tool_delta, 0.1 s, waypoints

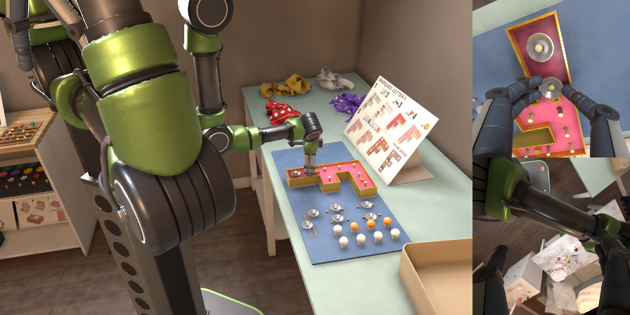R -219 137 430, 0 100 0, 89 0 -45, 126, tips 0 -75 146, 12 74 147, -12 74 147. L 209 869 1172, 0 100 -2, 27 2 96, 27, tips 0 24 145, 12 -21 146, -12 -21 147. Base. Camera 1736, -5 56 83, 100 9 0

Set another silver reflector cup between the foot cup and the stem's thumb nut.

R500500500500500500500 L500500499500500498505t500503500i500497500m500497500 B500500500
